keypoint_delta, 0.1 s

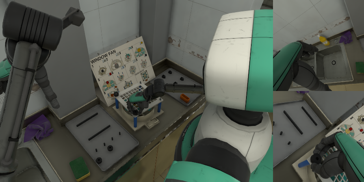R -1 808 703, -2 100 -2, -90 -1 44, 20, tips 15 28 124, 24 63 125, 5 63 125, -10 41 59, -22 40 53. L -228 332 340, 0 100 0, 87 0 -49, 96, tips 15 12 123, 21 -106 124, 4 -106 125, -13 -107 122, -28 -104 102. Base. Camera 1719, 0 69 73, 100 -1 0

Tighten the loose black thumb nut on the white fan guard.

R500499499479501502522501507t504515495i499492498m500493497r500501498l500501498 L499500499 B500500500
